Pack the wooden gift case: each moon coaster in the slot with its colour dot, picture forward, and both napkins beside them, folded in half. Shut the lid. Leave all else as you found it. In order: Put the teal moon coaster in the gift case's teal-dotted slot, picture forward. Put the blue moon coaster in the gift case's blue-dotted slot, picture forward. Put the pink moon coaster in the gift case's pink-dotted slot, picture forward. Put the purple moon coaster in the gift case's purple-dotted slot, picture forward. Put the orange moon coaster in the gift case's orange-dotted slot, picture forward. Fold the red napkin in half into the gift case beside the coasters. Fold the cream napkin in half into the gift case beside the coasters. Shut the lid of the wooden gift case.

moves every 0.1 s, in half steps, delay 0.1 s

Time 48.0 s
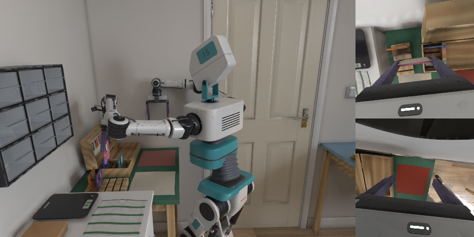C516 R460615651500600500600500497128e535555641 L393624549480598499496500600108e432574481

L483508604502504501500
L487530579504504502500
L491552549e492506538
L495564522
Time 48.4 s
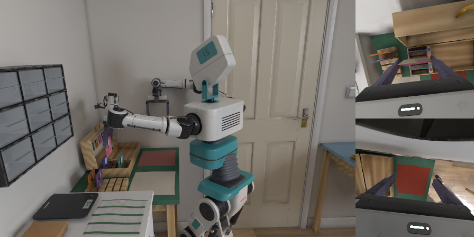C516 R460615651500600500600500497128e535555641 L390627570480598499499501600108e427570500

L499564506
L500550500
L499530497
L501514498
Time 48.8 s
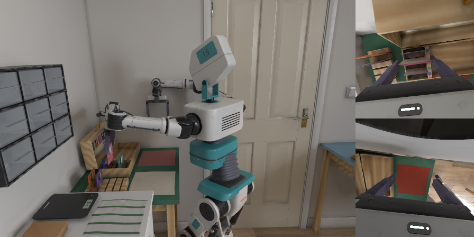C516 R460615651500600500600500497128e535555641 L389640573479598500500500600108e426574501

hold
hold
L500498500
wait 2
L500500500
L500502500
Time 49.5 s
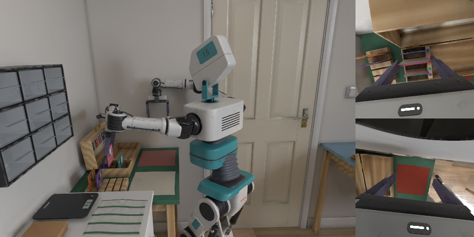C516 R460615651500600500600500497128e535555641 L389642573479598500500500600108e426574501

L500506500498500499500
L500508500
L500510500
L501510498
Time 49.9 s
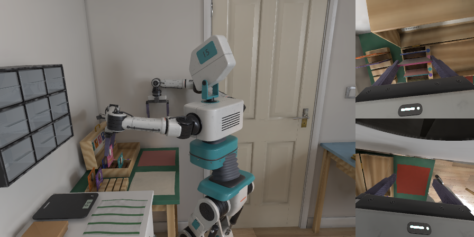C516 R460615651500600500600500497128e535555641 L389643573480598500500500600108e426575502

L501510498
L500510500
L500510500
L500510500
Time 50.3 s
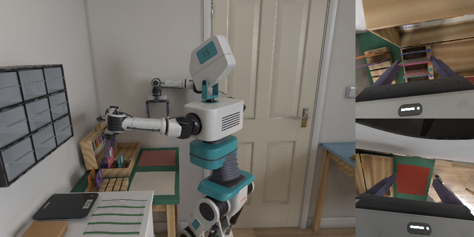C516 R460615651500600500600500497128e535555641 L389645573480598500500500600108e426576502

L500510500
L500510500
L500510500
L500510500
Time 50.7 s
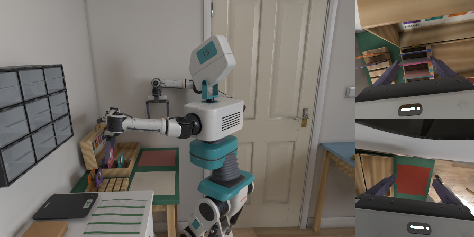C516 R460615651500600500600500497128e535555641 L389648573480598500500500600108e426577502

L500510500
L500510500
L500510500
L500510500
